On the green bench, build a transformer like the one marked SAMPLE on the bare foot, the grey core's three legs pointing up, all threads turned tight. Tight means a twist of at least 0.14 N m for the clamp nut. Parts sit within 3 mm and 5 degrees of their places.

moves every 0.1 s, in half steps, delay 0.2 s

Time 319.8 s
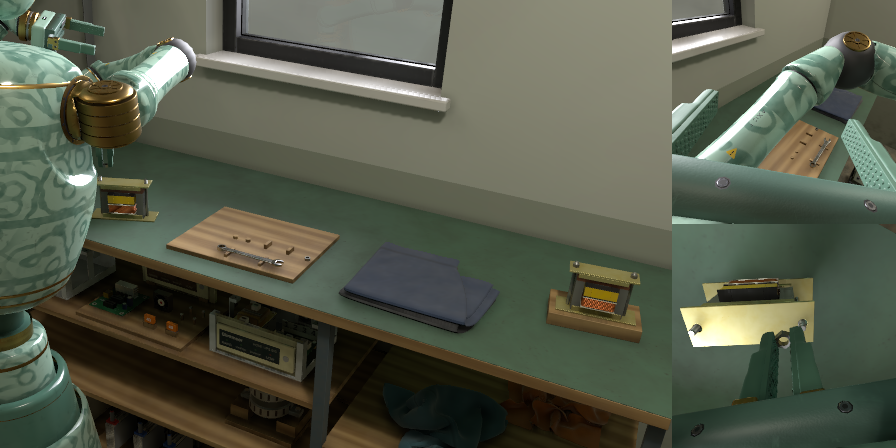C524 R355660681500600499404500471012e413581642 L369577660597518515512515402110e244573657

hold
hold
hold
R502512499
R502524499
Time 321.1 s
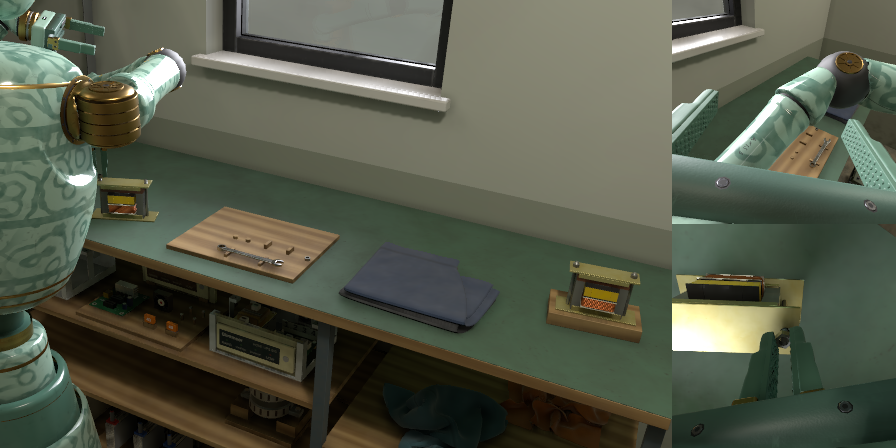C524 R353668682500600499406500467012e409587642 L369577660597518515512515402110e244573657

hold
hold
R500500500500516500500
R500500500500536500500
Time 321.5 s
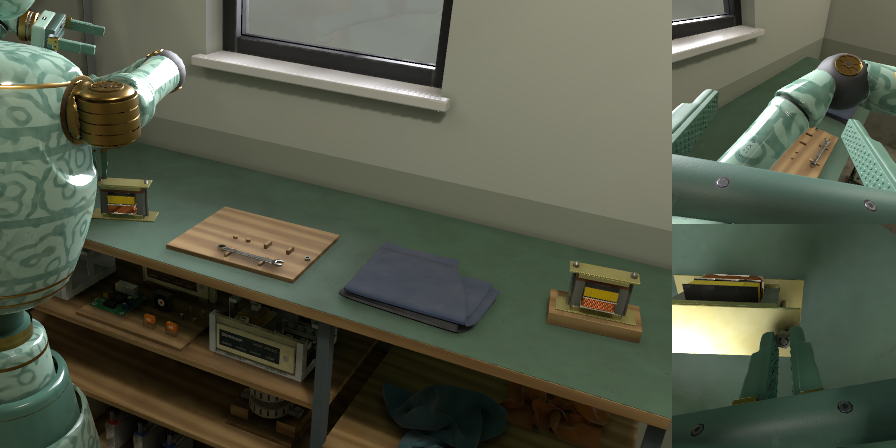C524 R353669682500600500406500467012e409587642 L369577660597518515512515402110e244573657

R500500500503566500500
R500500500501594502500
R500500500501606502500
R499500498501608502500
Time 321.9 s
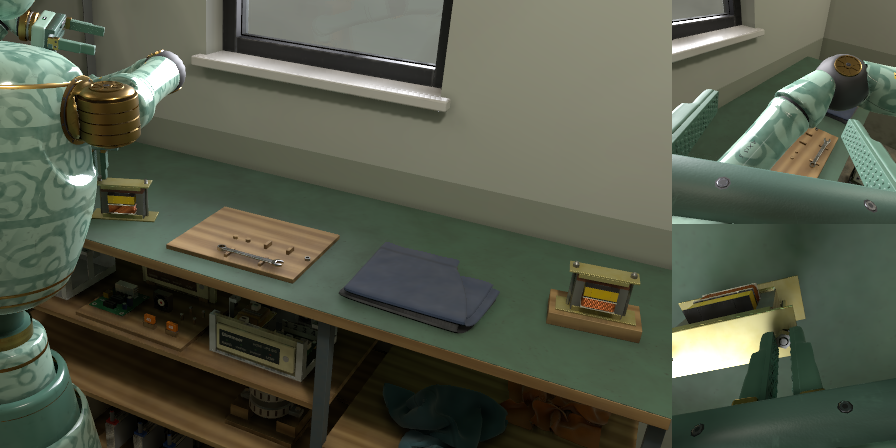C524 R354669682500600500401500512012e410588642 L369577660597518515512515402110e244573657

R499500498501608502500
R499500498501608502500
R499500498501608502500
R499500498503608503500
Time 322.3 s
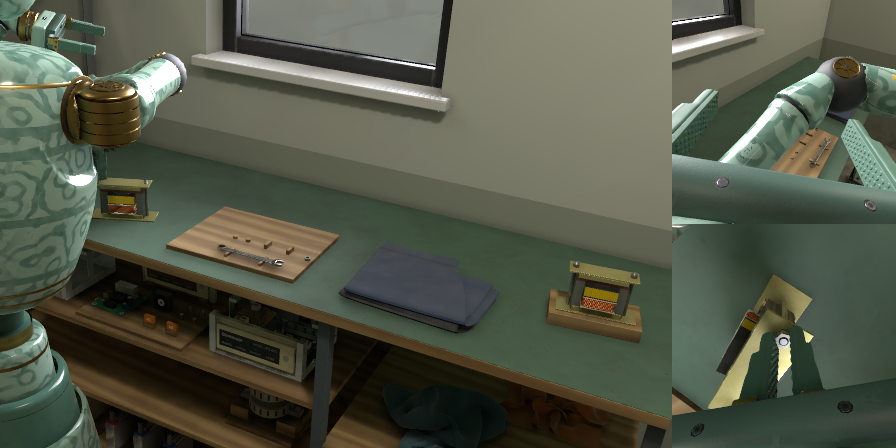C524 R354669682501600500432501573012e410589642 L369577660597518515512515402110e244573657

R499500498503608503500
R497500500501608502500
R498500501501610502500
R498500501503610500500
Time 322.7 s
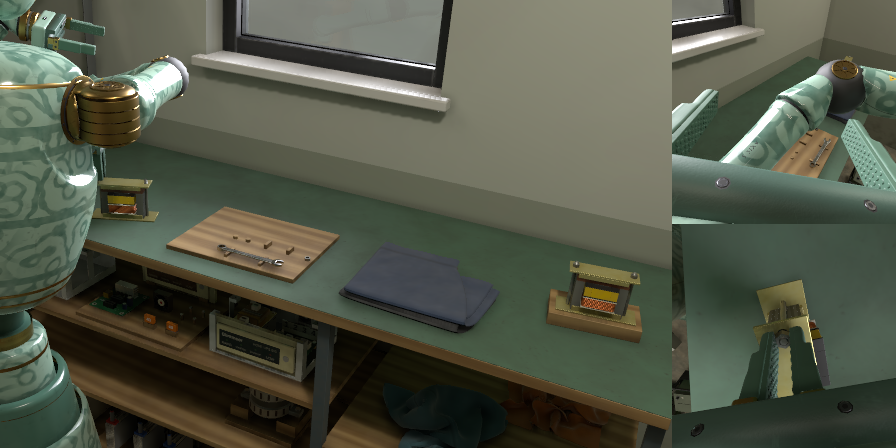C524 R354669682500600499514501599012e411591642 L370577660597518515512515402110e244573657

R498502501503608500500
R498502501503608500500
R500502500503608500500
R500502500503608500500
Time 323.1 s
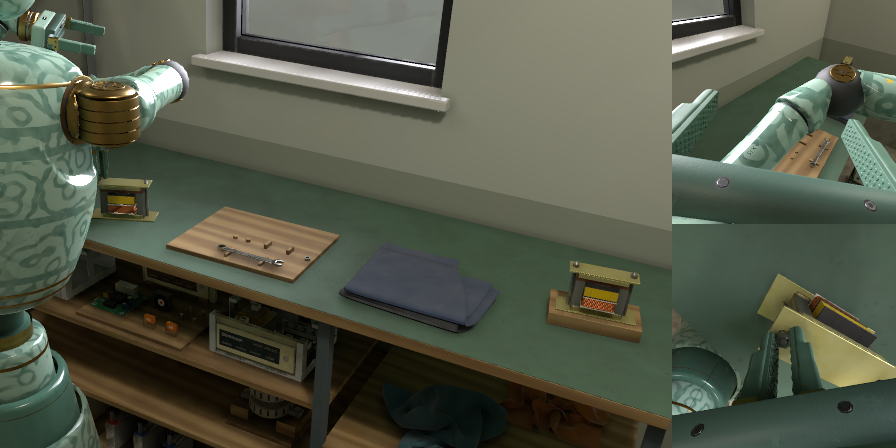C524 R353669682500600499581500558012e411593642 L369577659597518515512516402110e244573657

R500502500503608500500
R500502500501610502500
R501502502501608502500
R501502502503608500500
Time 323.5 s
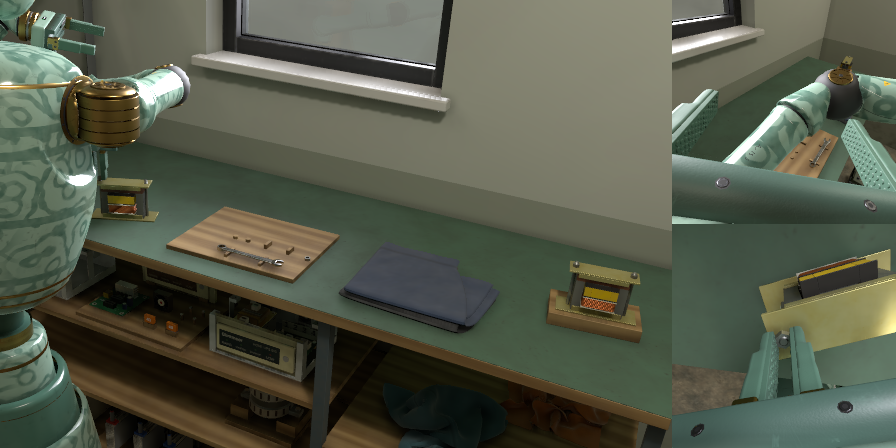C524 R353669682500600500600500493012e412595642 L369577659597518515512515402110e244573657

R503502500503610500500
R503504500503608500500e505526496
R502504499500608500500
R502504499501610502500
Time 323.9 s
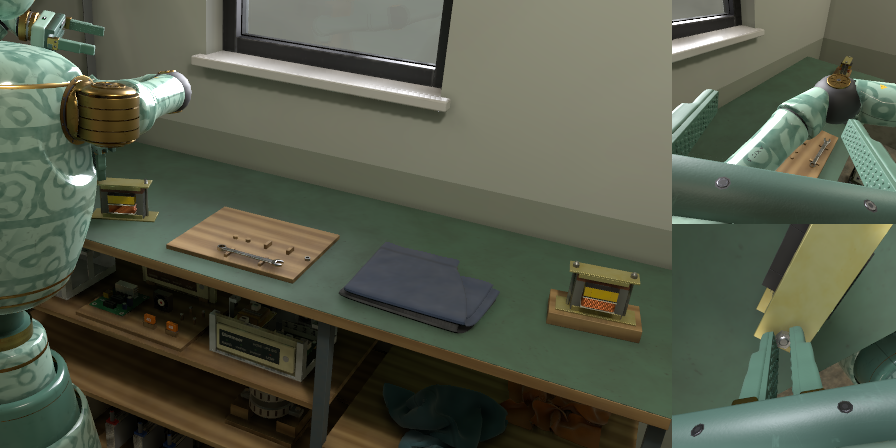C524 R353669682500600500556500417012e413599641 L369577660597518515512515402110e244573657

R503504497501610502500
R503504497500608500500
R503504497500608500500
R503504497500602500500
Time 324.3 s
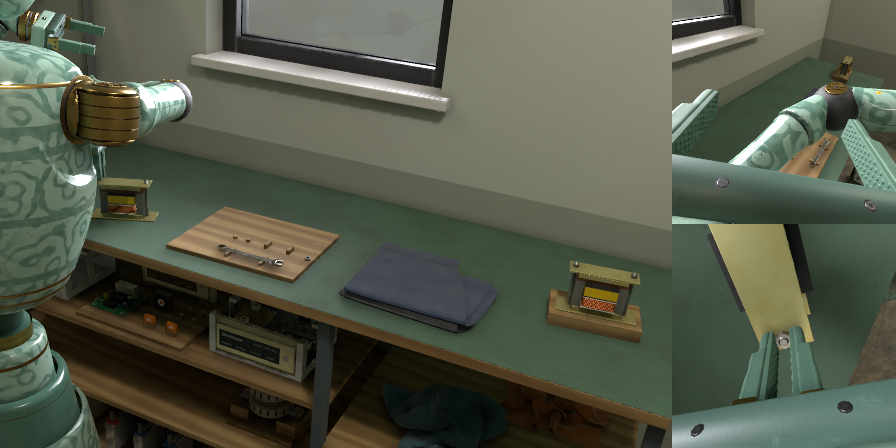C524 R353669682500600500480500402012e413603641 L369577660597518515512515402110e244573657

R505504496500564500500
R503504495500524500500
hold
hold
